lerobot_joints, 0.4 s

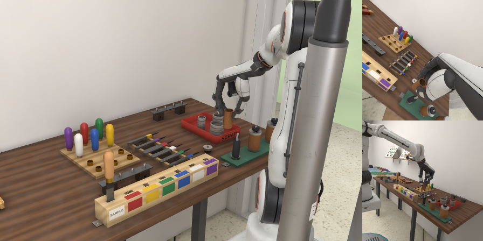R joints 49 -1 113 25 63 -96, 479 -278 991, 3 2 -100, 99 15 4, 22, tips 22 44 176, 34 88 178, 8 87 177, -15 61 79, -31 59 72. Torso joints 419. Base. Camera -352 689 1512, 68 -62 -40, -66 -75 4
{"j1.pos": 49.0, "j2.pos": -1.0, "j3.pos": 112.9, "j4.pos": 25.0, "j5.pos": 62.8, "j6.pos": -96.0, "grip.pos": 16, "thumb_x.pos": 21.6, "thumb_y.pos": 43.9, "thumb_z.pos": 176.4, "index_x.pos": 33.8, "index_y.pos": 87.7, "index_z.pos": 178.0, "middle_x.pos": 8.4, "middle_y.pos": 87.3, "middle_z.pos": 177.2, "ring_x.pos": -14.7, "ring_y.pos": 60.9, "ring_z.pos": 79.4, "little_x.pos": -31.3, "little_y.pos": 59.2, "little_z.pos": 72.4, "t1.pos": 418.9, "forward.pos": 0.0, "left.pos": 0.0, "turn_left.pos": 0.0}

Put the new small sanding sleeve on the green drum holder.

{"j1.pos": 53.2, "j2.pos": 3.4, "j3.pos": 110.0, "j4.pos": 25.1, "j5.pos": 64.1, "j6.pos": -101.0, "grip.pos": 5, "thumb_x.pos": 22.4, "thumb_y.pos": 52.5, "thumb_z.pos": 174.5, "index_x.pos": 33.0, "index_y.pos": 83.0, "index_z.pos": 176.7, "middle_x.pos": 9.1, "middle_y.pos": 84.0, "middle_z.pos": 176.4, "ring_x.pos": -15.0, "ring_y.pos": 61.4, "ring_z.pos": 78.7, "little_x.pos": -30.4, "little_y.pos": 58.6, "little_z.pos": 72.6, "t1.pos": 418.9, "forward.pos": -0.1, "left.pos": 0.0, "turn_left.pos": 0.0}
